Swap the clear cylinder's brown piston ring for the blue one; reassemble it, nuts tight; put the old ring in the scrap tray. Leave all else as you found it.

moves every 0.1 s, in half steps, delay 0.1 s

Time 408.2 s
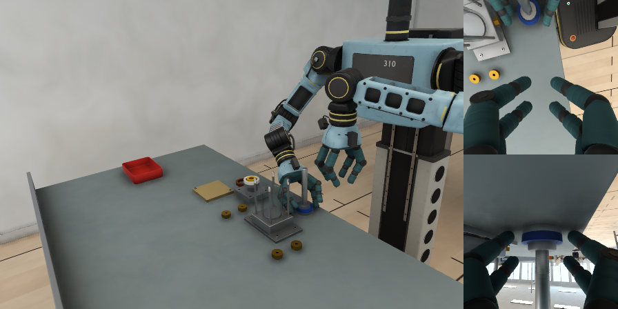C522 R545624464524561425595500531064t519461631i519540631m481538631r481462631e547596580 L560592438500600500595500531023t518519631i519481631m481481631r481519631e623549398

R494436531t500511498i500483497m500482497r500518497
R487414540t500501500i500498500m500500501r500499500
R471406555m500504500r500496500
R453414566
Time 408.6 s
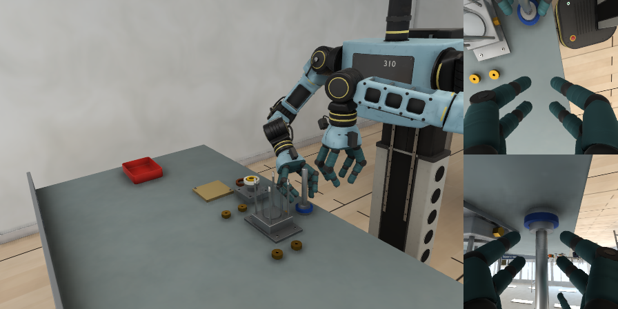C522 R543616468524562425595500530045t519469630i519530630m481527630r481473630e545593583 L560592438500600500595500531023t518519631i519481631m481481631r481519631e623549398

R430444573
R408474576i500502500
R395496576
R389504575500500500500
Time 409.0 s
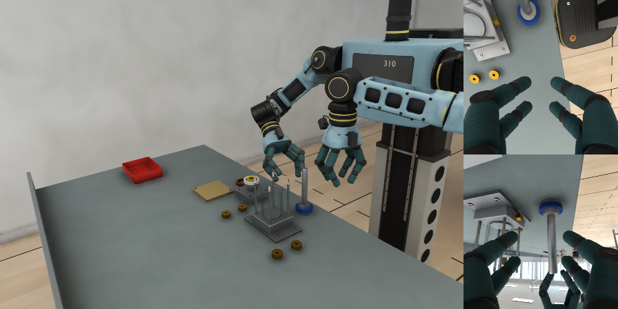C522 R533605479524562425595500531055t519464631i519535631m481536631r481464631e541584592 L560592438500600500595500531023t518519631i519481631m481481631r481519631e623549398

R392508572
R401508568
R421504553
R443498539
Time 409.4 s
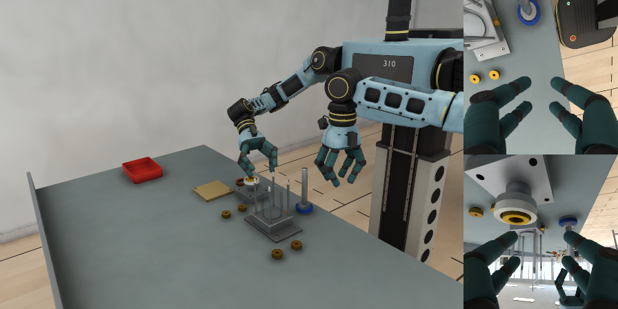C522 R515607490525561425595500531055t519464631i519536631m481536631r481464631e540579598 L560592439500600500595500531023t518519631i519481631m481481631r481519631e623549398

R469496523
hold
hold
hold
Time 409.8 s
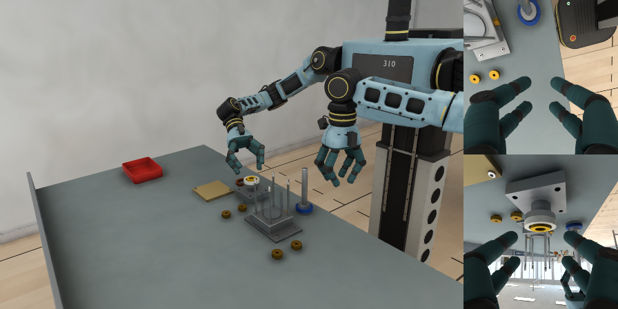C522 R507607495524561425595500531055t519464631i519536631m481536631r481464631e539577599 L560592439500600500595500531023t518519631i519481631m481481631r481519631e623549398

hold
R504506491
R508514484
R510522474
R511524472
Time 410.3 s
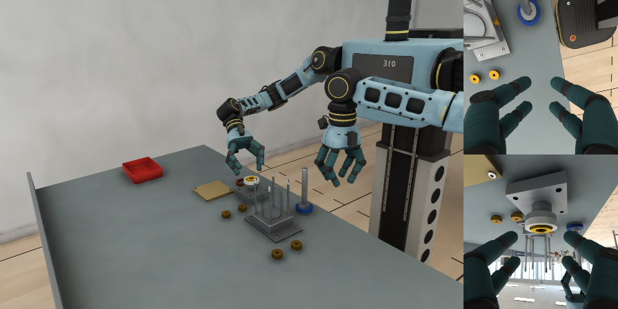C522 R508608494524562425595500531055t519464631i519536631m481536631r481464631e539578598 L560592439500600500595500531023t518519631i519481631m481481631r481519631e623549398

R510524474
R508518479
R507512486
hold
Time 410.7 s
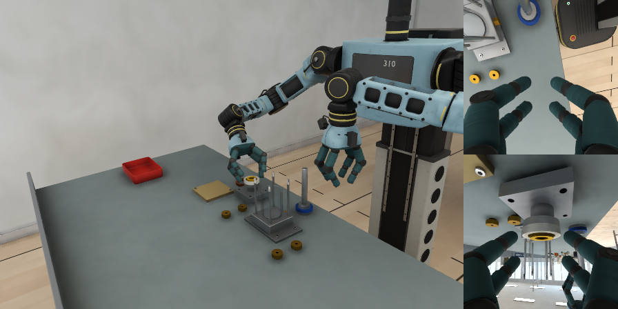C522 R509612490524562425595500531055t519464631i519536631m481536631r481464631e539581595 L560592439500600500595500531023t518519631i519481631m481481631r481519631e623549398

hold
Rt500505500i500495500m500495500r500505500
hold
Rt500505500i500495500r500505500
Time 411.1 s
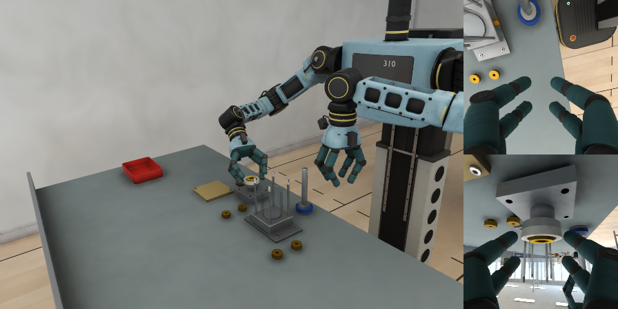C522 R509612489524562425595500531054t519465631i519535631m481536631r481465631e539581594 L560592439500600500595500531023t518519631i519481631m481481631r481519631e623549398

Rt500504500i500495500m500495500r500505500
Rt500509499i500486498m500487498r500513498
Rt500520494i500470490m500471491r500529491
R504496502t500526491i500462484m500464485r500536485
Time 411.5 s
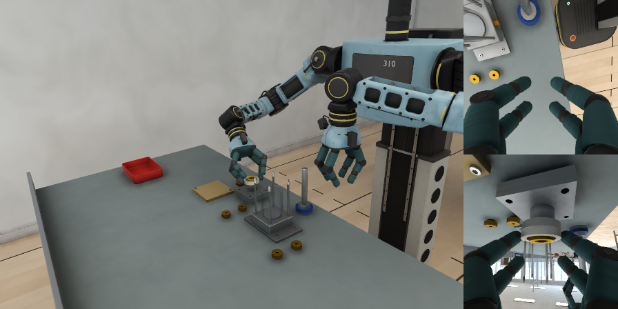C522 R509612489524562425595500531044t519470631i519531631m481529631r481472631e539581594 L560592439500600500595500531023t518519631i519481631m481481631r481519631e623549398

R504486502t500519494i500470489m500480492r500520492
R502474501t500512497i500479494m500502501r500498501e496500498
R502462501t500508498i500485496m500511505r500489505
R505454498t500506499i500489497m500514505r500486505
